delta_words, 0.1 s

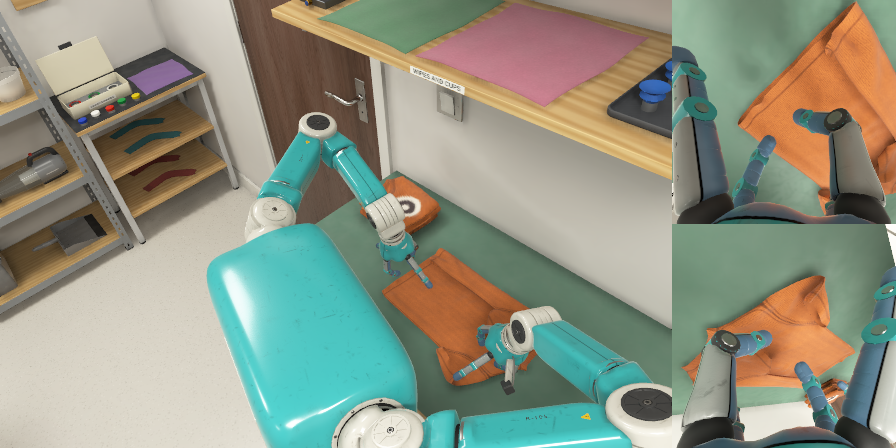R 187 1003 629, -24 90 37, -48 -44 76, 36, tips 0 -25 123, 96 0 109, 0 25 123, -90 0 114. L 29 1015 903, 15 98 11, 78 -19 59, 28, tips 0 21 123, 92 0 112, 0 -21 123, -94 0 111. Base. Camera 1895, -10 68 73, 99 14 0

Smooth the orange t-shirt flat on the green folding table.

R left 15 down 3 near 6 tipnear 3 ccw 2 tipright 2 close 1t500500500i500500500m500500500r497500497 L left 13 down 3 near 9 tipnear 2 tipleft 3i504500496m500500500r497500497
